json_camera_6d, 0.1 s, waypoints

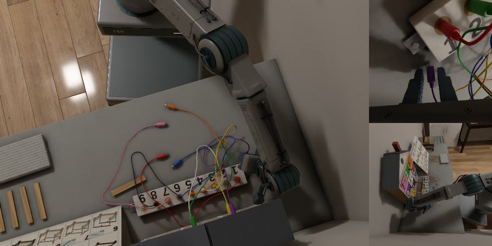R 187 102 1288, -27 -16 95, -94 -17 -29, 21. Camera 1309, -1 -21 -98
{"arm": {"position": [0.187, 0.102, 1.288], "rotation": [-0.210, 0.972, 0.107, -0.941, -0.172, -0.292], "gripper": 0.021}}

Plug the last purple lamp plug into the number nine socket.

{"arm": {"position": [0.188, 0.102, 1.287], "rotation": [-0.211, 0.972, 0.107, -0.941, -0.172, -0.292], "gripper": 0.000}}
